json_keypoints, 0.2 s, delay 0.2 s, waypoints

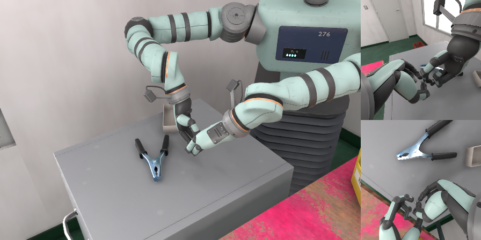R 562 -243 81, 56 74 -38, -34 -22 -91, 0, tips 15 30 91, 16 45 92, 5 33 57. L 567 -244 77, -44 -39 -81, -76 64 11, 6, tips 14 -26 91, 15 -52 92, 5 -36 62. Camera 1146 -91 570, -78 -26 -57, -29 96 -5
{"right": {"points": [495.4, -332.0, 127.1, 565.6, -241.3, 90.3, 558.8, -245.7, 72.0], "thumb": [15.0, 29.5, 90.6], "index": [16.3, 45.4, 91.7], "middle": [5.0, 33.3, 56.8]}, "left": {"points": [620.3, -198.0, 173.7, 557.4, -236.1, 77.9, 577.0, -252.5, 75.1], "thumb": [14.4, -26.1, 90.9], "index": [14.7, -52.5, 92.1], "middle": [5.2, -36.2, 61.5]}}

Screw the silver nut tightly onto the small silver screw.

{"right": {"points": [495.5, -331.8, 127.1, 565.7, -241.1, 90.3, 558.8, -245.4, 72.0], "thumb": [15.8, 35.1, 88.1], "index": [16.7, 40.9, 89.5], "middle": [5.1, 33.2, 56.8]}, "left": {"points": [621.2, -196.8, 172.9, 558.9, -235.3, 77.1, 577.6, -250.9, 74.4], "thumb": [14.2, -26.2, 90.9], "index": [14.6, -52.3, 91.9], "middle": [4.7, -35.5, 60.9]}}
